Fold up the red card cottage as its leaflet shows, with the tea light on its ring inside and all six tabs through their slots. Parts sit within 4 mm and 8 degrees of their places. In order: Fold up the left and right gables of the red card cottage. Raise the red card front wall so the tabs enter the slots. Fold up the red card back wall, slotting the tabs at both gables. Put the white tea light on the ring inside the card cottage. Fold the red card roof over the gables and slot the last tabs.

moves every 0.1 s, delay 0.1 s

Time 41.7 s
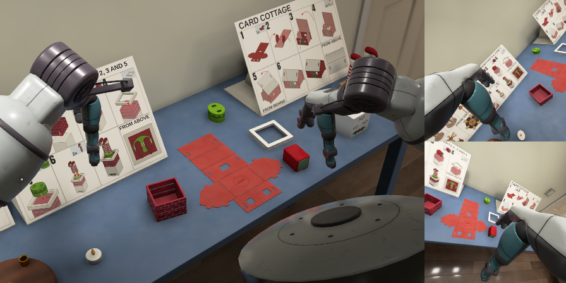C541 R556700477500600500472500596119t521486652i530630654m506630655e668692432 L433681457500600499527499404119t522514652i530370654m506370654e374679354

hold
R500498500 L500497500
R500492500e497499501 L500492499e503505507
R500485499e496495501 L500485499e505506511
R500479500e497487500 L500480499e506499510
R500475500e496483500 L500475499e506494510
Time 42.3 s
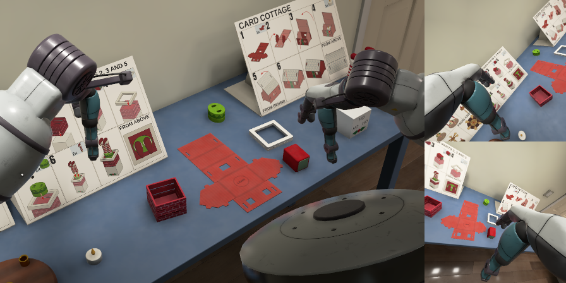C541 R556696477500600500472500596119t521486652i530630654m506630655e667691432 L433676456500600500527500404119t522514652i530370654m506370654e376680356

R500470499501500500500e495481501 L501470500e508490512
R500473499e496481500 L500473500e507489510
R500475500e497480500 L500476500500500500500e506488507
R500478501e498480499 L500478500e505487505
R500479500e499480498 L500479500e504486504
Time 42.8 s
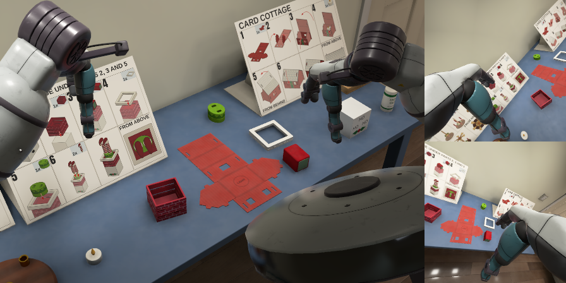C541 R556681477499600501472499596119t521486652i530630654m506630655e665681432 L434662456500600500527500404119t522514652i530370654m506370654e379675361

R500478500e499480499 L500479500e505486504
R500478500e498481499 L500478500e505486505
R500479500e499481498 L500479501e505486504
R500480500e499480498 L500480501e505486505
R500483500e499482498 L500483500e505490504
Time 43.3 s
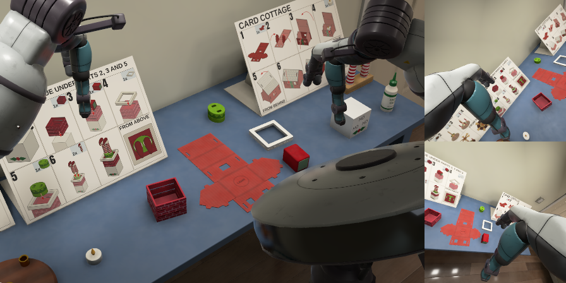C541 R556669477499600501472499596119t521486652i530630654m506630655e664670432 L434650456500600500527500404119t522514652i530370654m506370654e382668364

R500486500e500485497 L500486500e506492504
R500489501e501486496 L500490501e505494502
R500496501499500500500 L500497501e505501503
L499502501499500500500e504505504
R500501501
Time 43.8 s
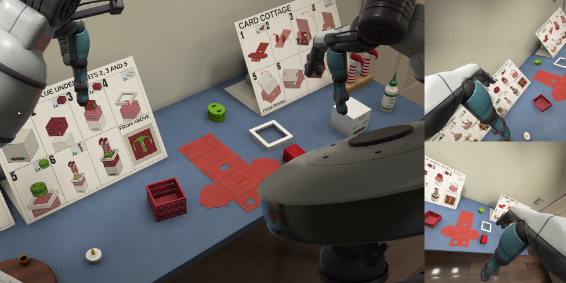C541 R556664477500600500472500596119t521486652i530630654m506630655e664662430 L434645456500600500527500404119t522514652i530370654m506370654e384664365

hold
hold
hold
R500499499 B500499501
B500496503
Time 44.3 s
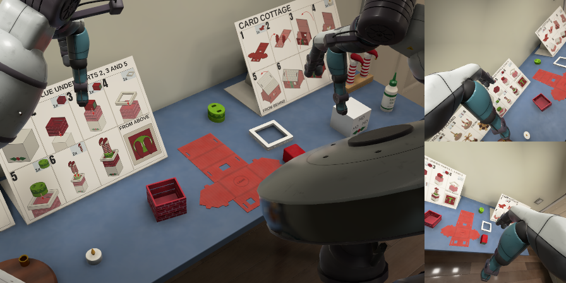C541 R556664477500600500472500596119t521486652i530630654m506630655e664663430 L433645457500600499527499404119t522514652i530370654m506370654e385665366

B500492505
B500488507
B500484509
L502499500 B500481512
B500478514
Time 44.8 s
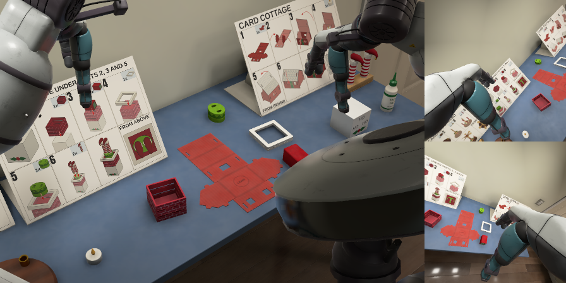C541 R557664479500600500470500595119t521486652i530630654m506630655e666663434 L435645455500600499529499404119t522514652i530370654m506370654e388665364

B500475515
B500472517
B501470519
B501468520
B500466521
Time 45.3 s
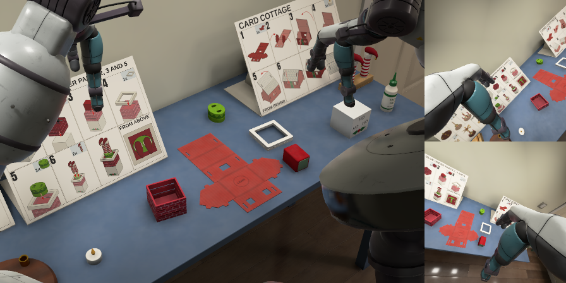C541 R560664484500600500464500593119t521486652i530630654m506630655e672663445 L440645452500600499535499406119t522514652i530370654m506370654e398665358

B500464522
B501463523
B501462524
B501461524
B501461524
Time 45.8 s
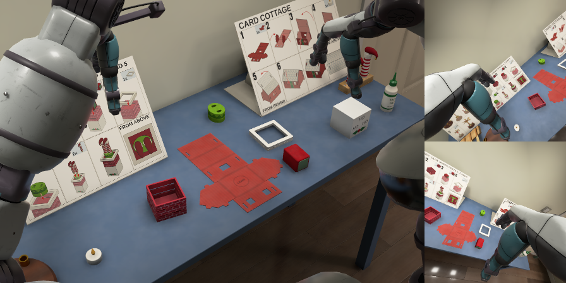C541 R564664490500600500456500590119t521486652i530630654m506630655e678662462 L446645449500600499543499410119t522514652i530370654m506370654e413665352

B500461524
B500462524
B501463523
B501464522
B500465522
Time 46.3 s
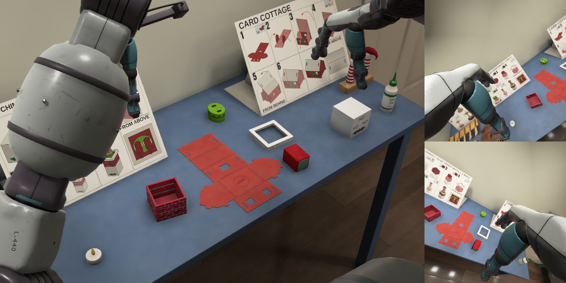C541 R567664498500600500448500585119t521486652i530630654m506630655e683662479 L454645446500600499551499414119t522514652i530370654m506370654e429665346

B500467521
B501470519
B501472517
B500475516
B500477514
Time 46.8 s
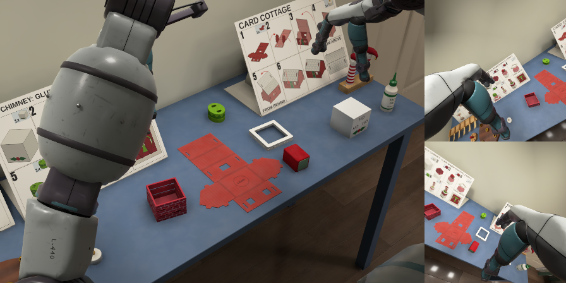C541 R568664504500600500442500581119t521486652i530630654m506630655e686662495 L460645444500600499557499418119t522514652i530370654m506370654e443665343

B500480512
B500484510
B500488508
B500491505
B500495503
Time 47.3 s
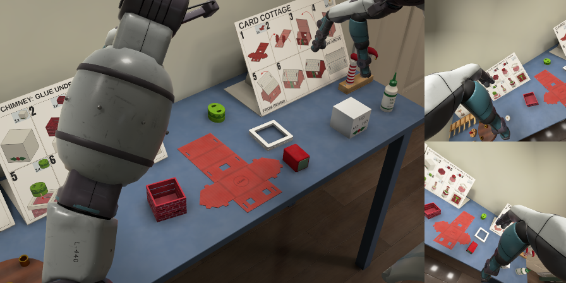C541 R569664508500600500439500579119t521486652i530630654m506630655e687663503 L463645443500600499560499420119t522514652i530370654m506370654e451665341

hold
hold
hold
Rt500498499i500503498m500501499
Rt500489496i500513494m500508496
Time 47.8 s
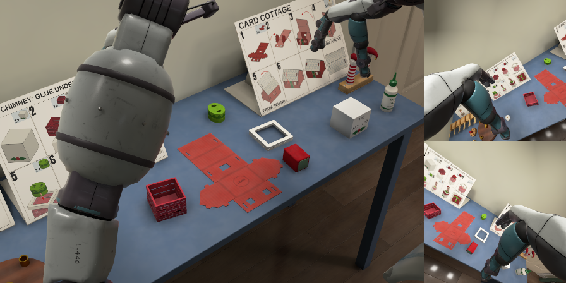C541 R569664507500600500439500579119t521486652i530630654m506630654e687663504 L463645443500600499560499420119t522514652i530370654m506370654e452665341

Rt500479488i500521487m500513491
Rt503474482i500524481m500522484
Rt501480483i500518483m500522482
Rt498490489
Rt496496495i500505495m500508493
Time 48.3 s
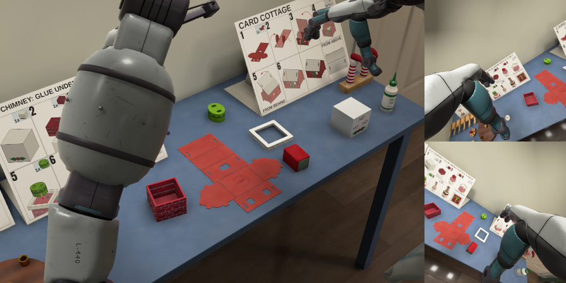C541 R569664508500600500439500579119t523458633i530657633m506655636e687663504 L463645443500600499560499420119t522514652i530370654m506370654e452665341

Rt499498498m500503497
hold
hold
R499501498499500500500
R497503496498499501500
R496504495497498502500e502500499
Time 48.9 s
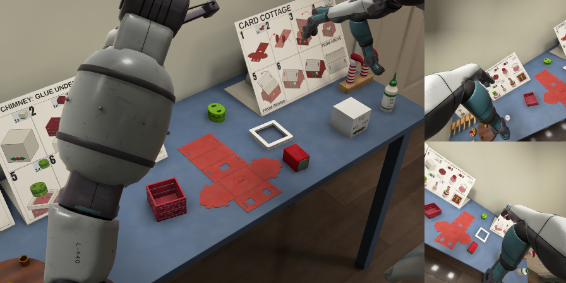C541 R569664507499600499438501579119t521455630i530660630m506660631e687663505 L463645443500600499560499420119t522514652i530370654m506370654e452665341

R495505493495497502500e504499499
R494506489494497502500e503498499
R492507486492497503500e503500499
R491508484490497504500e504502499
R491509482489496505500e505502498
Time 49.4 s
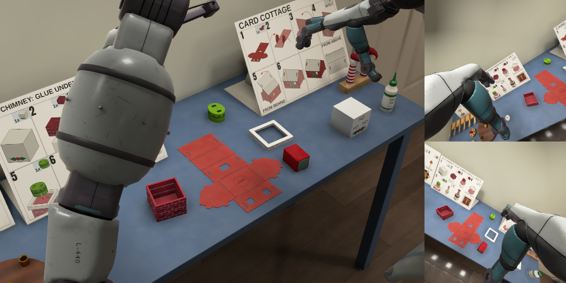C541 R565667501495599488434506575119t521455630i530660630m506660631e688662504 L463645443500600499560499420119t522514652i530370654m506370654e452665341

R490508480488496506500e506502498
R490506477486496506500e507501498
R489506475484497506500e507501498
R489503473482497507500e508501497
R489502471480498508500e509502497
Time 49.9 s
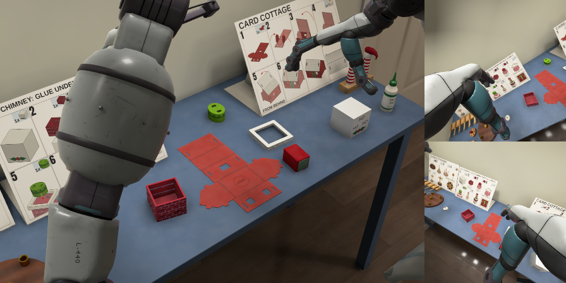C541 R559671487488592463428517567119t521455630i530660630m506660631e691663503 L463645443500600499560499420119t522514652i530370654m506370654e452665341

R489499471478499508500e510502497
R489495471476500509500e510502496
R489490472474501509500e511501496
R490488474472502509500e510502496
R489484478471504509500e511503496
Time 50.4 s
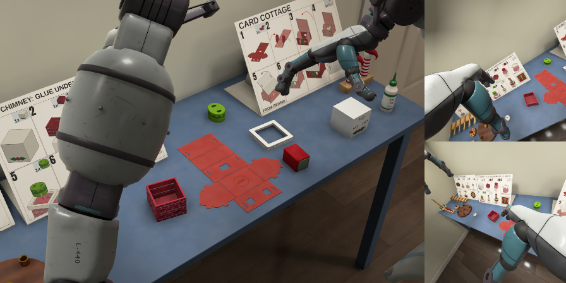C541 R553668470476566428424533555119t521455630i530660630m506660631e695664502 L463645443500600499560499420119t522514652i530370654m506370654e452665341

R489480483469506508500e512502495
R489476489467507508500e512502495
R489474497466509508500e512502495
R489474506465512507500e511503495
R489474515464514506500e513502494
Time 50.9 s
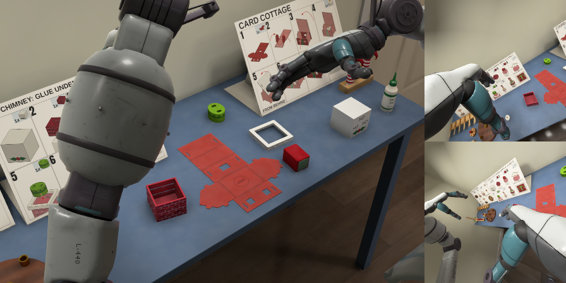C541 R546653463460512409424550540119t521455630i530660630m506660631e700665500 L463645443500600499560499420119t522514652i530370654m506370654e452665341

R489476524463515505500e512502494
R489480530461515503500e510502495
R487488535460515500500e506503497
R485494538459514498500e502505499
R485502542458514497500e500505500
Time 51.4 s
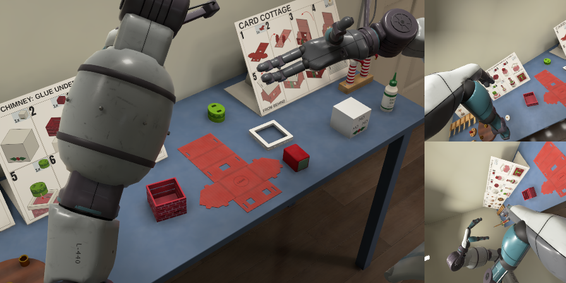C541 R538640479439453436430569517119t521455630i530660630m506660631e704665498 L463645443500600499560499420119t522514652i530370654m506370654e452665341

R486511546458516496500e500504500
R488521550458517494500e500504500
R490529550459516493500e497502501
R486530546459515493500
R476524539460513495500
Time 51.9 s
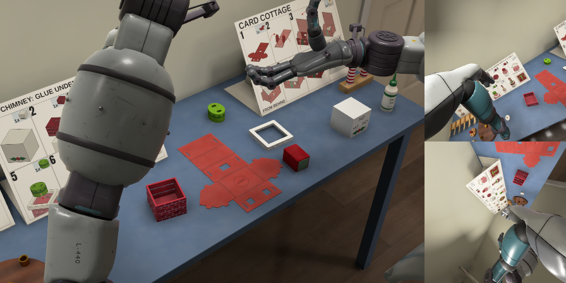C541 R531649508424435502436574479119t521455630i530660630m506660631e703668498 L463645443500600499560499420119t522514652i530370654m506370654e452665341

R466518530461510496500
R461517523462508496500e461505513
R460519516463507495500e459505512
R461523509463506494500e458505511
R463525502464506493500e458504509
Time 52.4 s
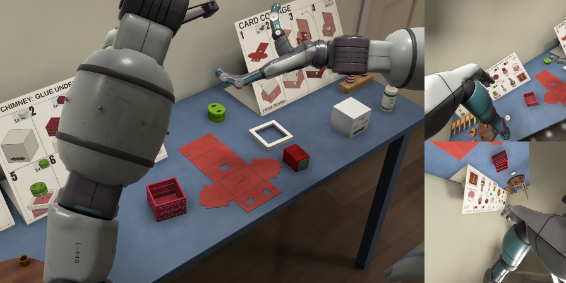C541 R512662524424463553436551443119t521455630i530660630m506660631e686671504 L463645443500600499560499420119t522514652i530370654m506370654e452665341

R464528495465505491500e459504507
R466528488466504490500e460501506
R468527484468503489500e461500505
R472521483471503488500e462497504
R477516484474503487500e465494503
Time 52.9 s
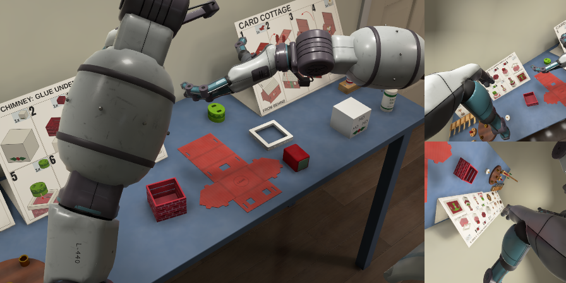C541 R494679520427515567436519426119t521455630i530660630m506660631e664674507 L463645443500600499560499420119t522514652i530370654m506370654e452665341

R482513483477503486500e467492502
R488512482479502485500e471491501
R498515486478503484500e478489501
R508519494478505483500e486488501
R516520500478507482500e492488501
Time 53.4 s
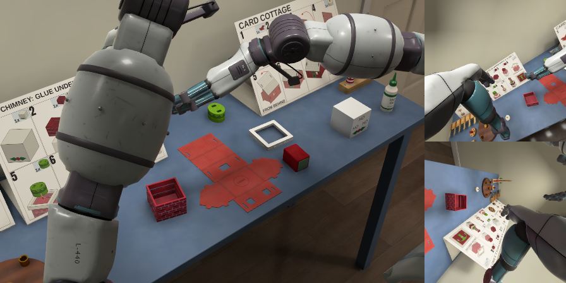C541 R489689511441560554435505425119t521455630i530660630m506660631e648670508 L463645443500600499560499420119t522514652i530370654m506370654e452665341

R520518500479507482500e495489501
R521514498480506483500e496489501
R520510496482506485500e496489501
R519506496484506486500e497489501
R518504494485505486500e496491500
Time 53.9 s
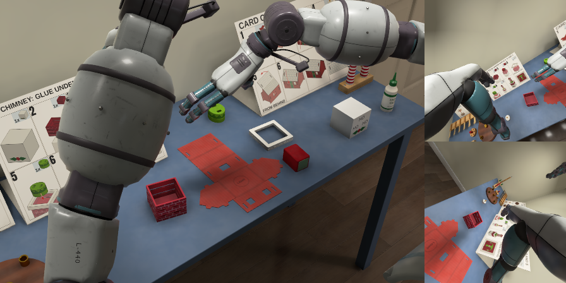C541 R501698508470590532426499432119t521455630i530660630m506660631e646664509 L463645443500600499560499420119t522514652i530370654m506370654e452665341

R517501494486504488500e496492500
R515499495487503489500e497492500
R514499496489503490500e498495500
R512497495490502491500e497494500
R510497496492502493500e499495500
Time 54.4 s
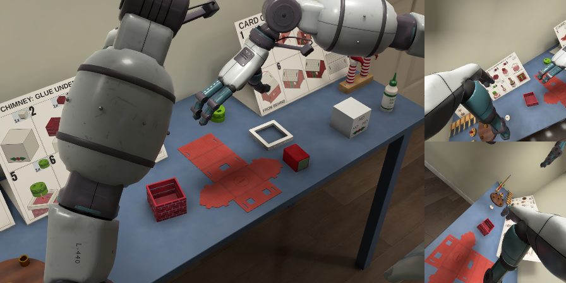C541 R510699505490599511422499437119t521455630i530660630m506660631e644660509 L463645443500600499560499420119t522514652i530370654m506370654e452665341

R508498496493502494500e499496500
R507497497495501495500e499497500
R505497498496500497500e499498500
R503498499497500498500e500498500
hold
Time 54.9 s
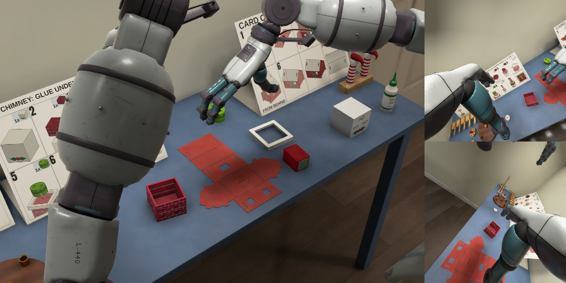C541 R515697502499600500421499439119t521455630i530660630m506660631e644658509 L463645443500600499560499420119t522514652i530370654m506370654e452665341

hold
hold
R500507500t500503501i500498502m500498502 L503507500t500498501i500502501m500502500e498498490
R500515500t500506504i500494505m500495505 L506516499501500501500t500495501i500505501m500506500e497495479
R501528501t500509509i500491509m500491509 L509529498503500502500t500492501i500508501m500509500e497496467
R501536501t500509509 L513540497504500503500t500490501i500509500m500510500e499506467
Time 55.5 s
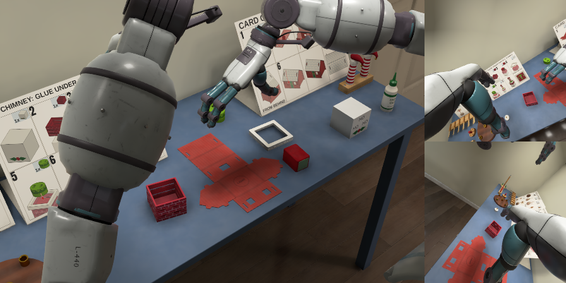C541 R515701502500600500421500439119t521458632i530658632m506658633e644659509 L464648443499600499560500420118t522511653i530373654m506372654e451664337

R502544501t500506505i500496502m500498501 L516548496504500503500t500490500i500510500m500510500e501518471
R502545501t500499499i500499501m500499501 L517551497504500502500t500489500i500510500m500511500e502523473
R502546501t500501501i500497503m500497503 L517551497505500502500t499489500i500510500m500511500
R502546501500500501500t500502502e503521497 L517551497505500503500t499489500i500511500m500511500
R501546501t500505503i500496502m500497501e501519497 L517551497504500503500t500489500i500511500m500511500
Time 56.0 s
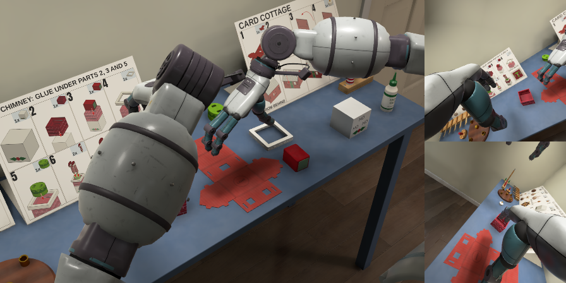C541 R516723503500600500421500439119t522465639i530651639m506651640e645670508 L472673442494600507560509421085t522495653i530389655m506389654e451672321

R502546501t500515507i500489504m500494501 L517551497504500503500t500490500i500511500m500511500
R502546501t500499500i500501500m500500501 L517551497504500502500t500490500i500505500m500506500
R502544501t500499499i500499501m500499501 L517551497504500502500t500498500i500505500m500505500
R502539501t500505502i500495502m500496501e500517495 L517551497504500503500t500498500i500504500m500504500e508520484
R501533501t500498499i500501500m501500500e499513496 L518551496504500503500t500502500i500501500m499500500e508520486
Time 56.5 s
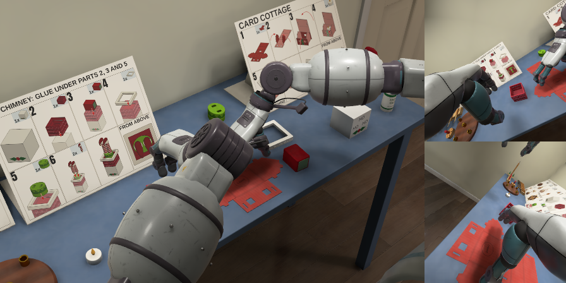C541 R516748503499600499421499439119t522471643i530646643m506648643e646682506 L481700440488598515560519422058t521481653i530402655m506402655e455684312

R500523500500500501500t500496498i500505498m500502500e499510497 L517548496504500503500t501492499i500505499m500502499e509522488
R501517499t500493496m500504499 L515546497504500503500t500499500i500501500m500501500
R500508500 L511534498503500502500t500499500i500501500m500501500e510523492
R500506500t500498499 L508523498502500501500t500501500m500501500e508518495
R501506500 L504510500
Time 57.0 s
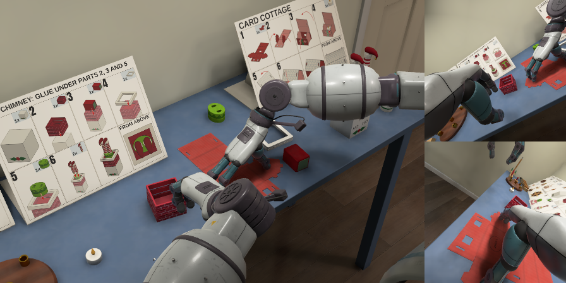C541 R517759503498600499421498439119t522468641i530648642m506648642e645687504 L490725439483596521558527423053t522479653i530406655m506405654e460696306

hold
R501505501 L499500501
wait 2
Rt499500500m500500501
L499501501
L499501502
Rm499500501
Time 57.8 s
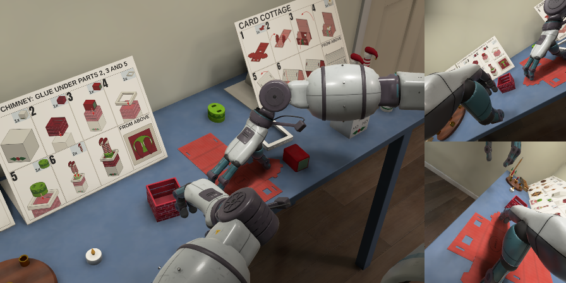C541 R517759503498600499421498439119t522468641i530648642m506648642e645687504 L491727439483596522558528424052t522478653i530406655m506406654e461699305

hold
hold
R502506497 L505502503501500501500
R504506493 L513505506503500503500
R506506486 L525511511506500505500
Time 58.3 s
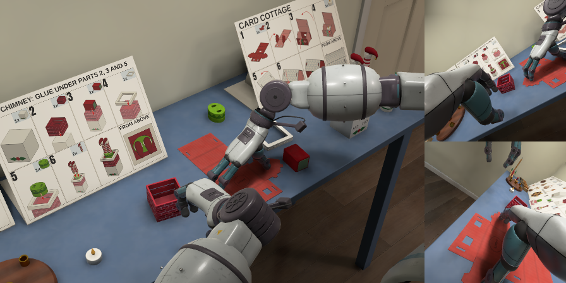C541 R517759503498600499421498439119t520467641i530648642m504648643e645687504 L492728440482596523558529424052t522478653i530406655m506406654e461699306

R509505479 L536516515509500507500
R511505474t503501500m501499501e513499501 L544518518511499509500e521544528
R511505473m502499501 L548517519512499510500e525546531
R511505474499501499500t504500499m502498501 L550513518513500510500e529546530
R510506476m502497501 L550509516514500510500e531544528
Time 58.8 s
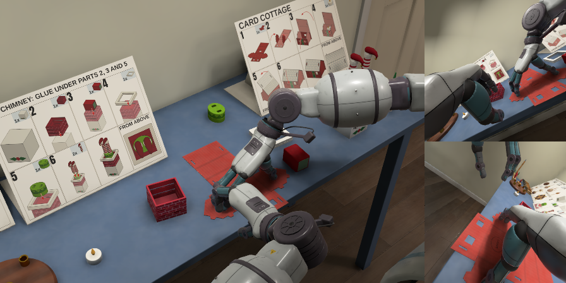C541 R521759492498600500421499439119t519470642i530648642m505651642e651686505 L513735449469586540552551432052t522478653i530406655m506406654e470719318

R508506481t504497498m502496501 L550502514515500511500e532540528
R505506487t504495498m502495502 L550497513515500512500e533535529
Rt504494497m502495502 L547496511513500511500e532530527
Rt504493497m502495502 L541496510512500510500e529525524
Rt503493497 L530498508509500507500e521517518
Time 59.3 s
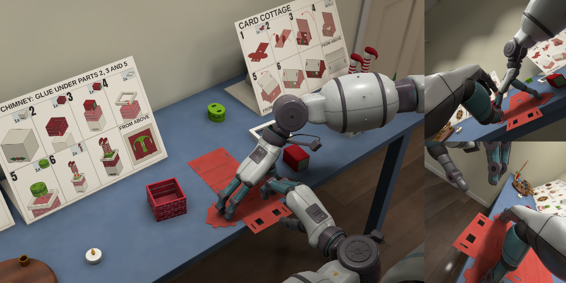C541 R523759485499600500420499440119t522471642i530648642m506650642e654685505 L538733456454565560540576448052t522478653i530406655m506406654e487739333

Rt502493496 L519499505506500504500e513509512
Rm501496502 L508499503503500502500
Rt499499499i500499500m501498501 L502501501501500501500
Rt498506504i500496502m500497501
Rt498511506i500493503m500496501
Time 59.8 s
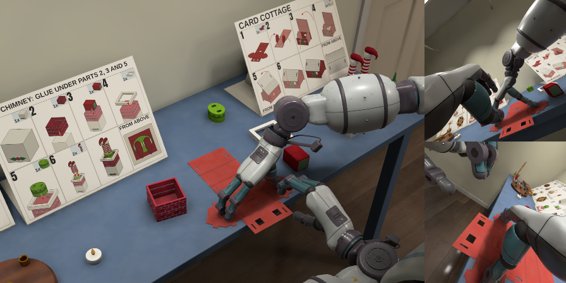C541 R524759485497600499420497440119t523463638i530647642m506649642e655686505 L545733458450557565535582455052t522478653i530406655m506406654e494744339

Rt499517509i500490504m500493502 Lt500499500i500502500m500501500
L500504501502500502500t500495500i500505500m500504500
Rt500512506i500495502m500495502 L500510500505501504500
Rt500508504i500498501 L499520499509501506500i500505500m500504500
Rt500506503i500499500m500499501 L499528498512502509500t500497500i500505500m500504500e500501486
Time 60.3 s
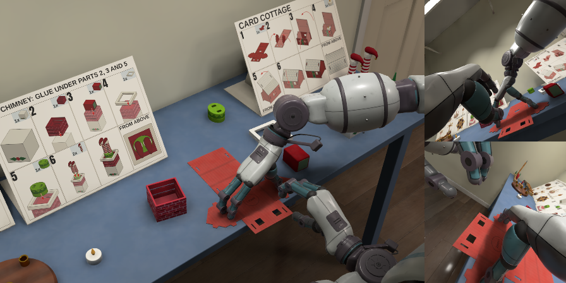C541 R524759485499600500420499440119t522470643i530641645m506646643e654685505 L545735458448552568532586459044t522474653i530411655m506409654e494744337

Rt499505502i500502500 L500532498514502511500t499497500i500505500m500504500e500501489
Rt499503501i500503499m500500501 L499533498515502511500t499497500i500505500m500504500e502503493
Ri500504498m500501500 L499534499516502511500t500496500i500505500m500504500e505505498
Rt499501500 L499534500515502511500t500496500i500505500m500504500e507505503
Rt499500500i500503499 L497531503513502510500t500496500i500505500m500504500e507505507
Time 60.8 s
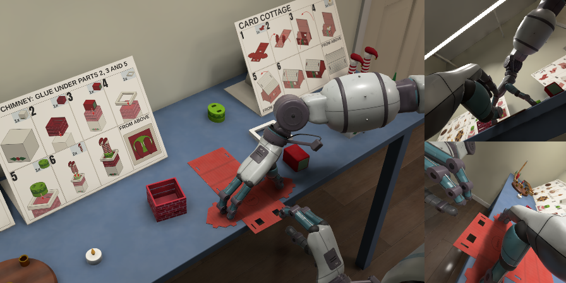C541 R524759485499600500420499440119t522471643i530644643m506647643e654685505 L545751457444520580512598484033t521470653i530418655m506415654e495746332

Rt499499499i500502499m500501500 L494527506511502508500t500496500i500505500m500504500e507505510
L491520512508501505500t500496500i500505500m500504500e505503513
L489512516504501503500t500496500i500505500m500504500
Ri500501500 L489507516502500501500t500496500i500505500m500504500
Rt499500500 L491504513t500496500i500506500m500504501
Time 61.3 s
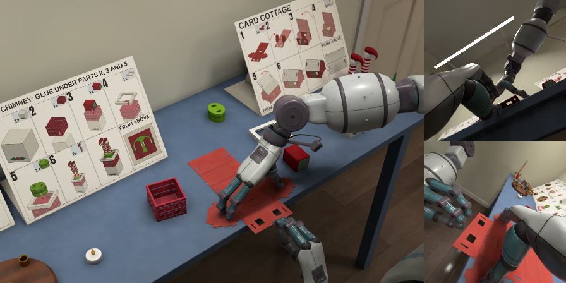C541 R524759485498600500420498440119t522469642i530646642m506647642e654686505 L541761462445500583500600500020t522464653i529426655m506422654e498748338

L494502509t500496500i500506500m500504501
L497500505499500500500t500496500i500506500m500505500
Rt500499500 Lt500495500i500505500m500506500
L499501501t500495500m500506500
Lt500495500m500505500
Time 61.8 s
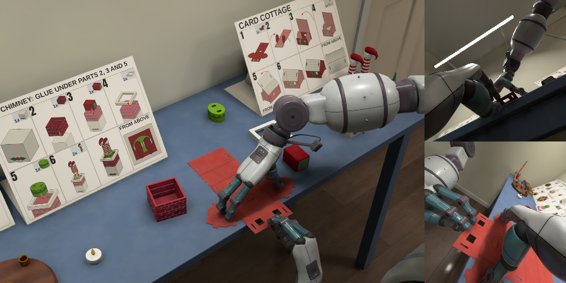C541 R524759485498600500420498440119t522469641i530647642m506647642e654686505 L539761466445500583500600500006t522458653i530434655m506429655e498748340

R501505500 Lt500495500m500506499
R501502500 Lt499495500
R501496500 Lt499495500m500501500
R501485500 L500498500t500493498i500507498m500502499
R501474501499500501500t500500499i500500499 L500494500t502481492i499516494m501507496
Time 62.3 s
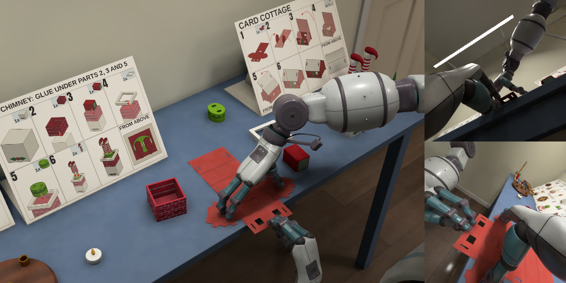C541 R524757485499600499420499440119t522468641i530647642m506648642e654685505 L538761466445500583500600500000t521453654i530434655m506433655e498748340

R502466502499500502500e508486503 L500486500t504469485i499524489m501512493
R503470503498501502500e509487503 L500484500t505466484i499524488m501512494
R502484502i500501500 L500490500t505466484i499524488
R501499501499500500500
R499501501 Lm500512494
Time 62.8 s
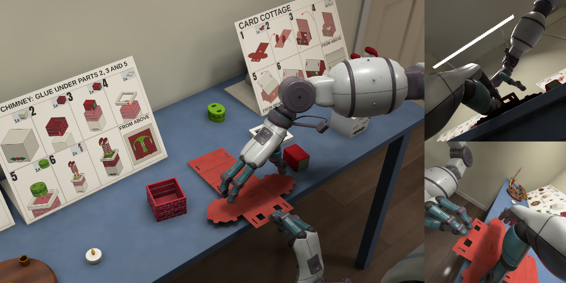C541 R525745485496600497420496440119t522472643i530648641m506648642e658680506 L539756466445500583500600500000t522452653i530437655m506435654e496746340

hold
hold
R499513498501499499500 L500508500
R498521496 L501514500
R500503498500500500500 L500502500
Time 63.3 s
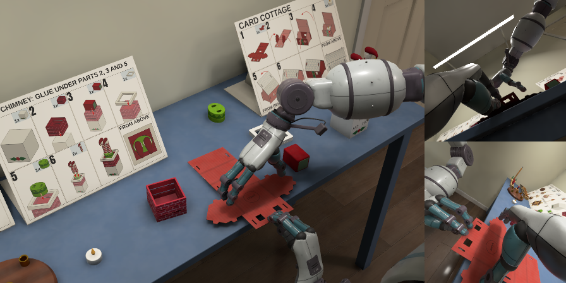C541 R524748485497600498420497440119t522472643i530648642m506648642e657681506 L539758466445500583500600500000t522452653i531437655m505435654e497746340

R503474503498501502500 L500484500
R505458506497501504500e514485503 L500474499
R507458507497501505500e516485503 L501472499e490492500
R506457507496502505500e516487502 L500470500e489491501
R505458508496502505500e515489501 L500470500e490492500
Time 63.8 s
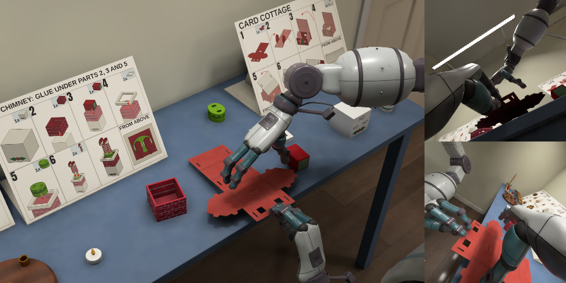C541 R526733487491599494420489441119t522472643i530648642m506648642e661677507 L539748466445500583500600500000t522452653i531437655m504435654e495745339

R505459508496501505500e513490501 L500472500e492493499
R505461507496501504500e512491500 L500474500e493493500
R504472504497501503500e508494500 L500480500
R503483503498501502500 L500487500
R501492502
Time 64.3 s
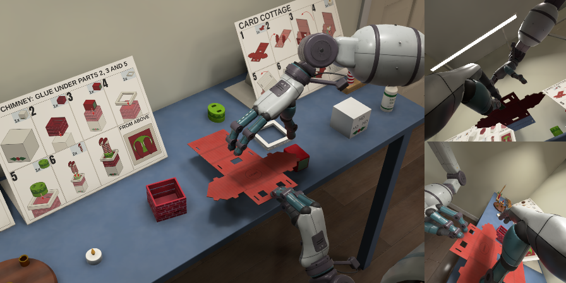C541 R528714490483598489419480444119t522472643i530648642m506648642e668672507 L539735466445501583500600500000t522452653i531437655m504435654e490741339

L499498500
hold
hold
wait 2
L501500499
hold
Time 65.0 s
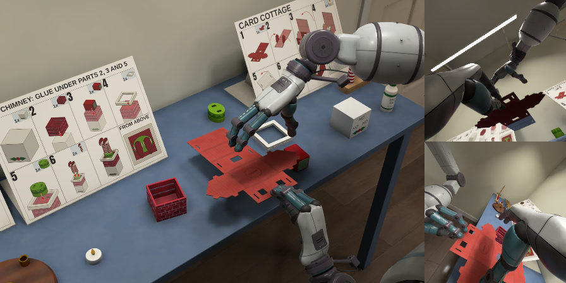C541 R529712491483598488419479445119t522472643i530648642m506648642e669672507 L539734466445500583500600500000t522452653i531437655m504435654e490741339

hold
hold
R503500503498500501500 L500500500502500499500
R506501507496500503500 L500500500503500496500
R511501512493500505500 L501500501505499493500
R515500516490500507500 L501500501506498491500
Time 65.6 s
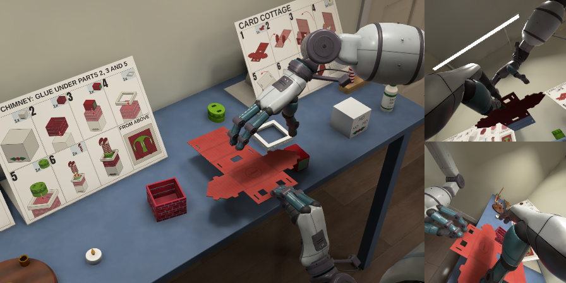C541 R530712492481597485420476445119t522472643i530648642m506648642e671673507 L539734465445500583503600502000t522452653i531437655m504435654e491742339

R516502518489500507500 L501500500507498490500
R515503517489500507500e515514494 L501500500507499490500
R511504513491501506500 L500499500508499490500e512508509
R507505508494501505500 L500499500508498490500
R504506502496500504500 L500499501507498490500
